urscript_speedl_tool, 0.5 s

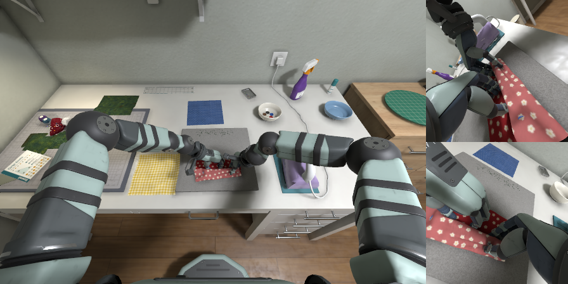R 79 663 371, -36 90 -24, 14 31 94, 13, tips 10 19 105, 18 44 106, 3 44 106, -11 39 103. L 5 668 379, 5 100 0, -98 5 -18, 30, tips 13 -18 104, 18 -60 105, 3 -61 105, -11 -62 102. Base. Head 0 52. Camera 814, 0 79 61, 100 0 0

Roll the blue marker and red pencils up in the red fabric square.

speedl(in_tool([-0.005, -0.016, 0.003, 0.00, 0.00, 0.00]), a=5) # right
rq_move(254) # right
set_thumb([0.000, 0.000, 0.000]) # right
set_index([0.000, 0.000, 0.000]) # right
set_middle([0.000, 0.000, 0.000]) # right
set_ring([0.000, 0.000, 0.000]) # right
speedl(in_tool([0.017, 0.004, 0.000, 0.00, 0.00, 0.00]), a=5) # left
rq_move(160) # left
set_thumb([0.000, 0.000, 0.000]) # left
set_index([0.000, 0.000, 0.000]) # left
set_middle([0.000, 0.000, 0.000]) # left
set_ring([0.000, 0.000, 0.000]) # left
set_base([0.000, 0.000, 0.000])
set_head([0.00, 0.00])
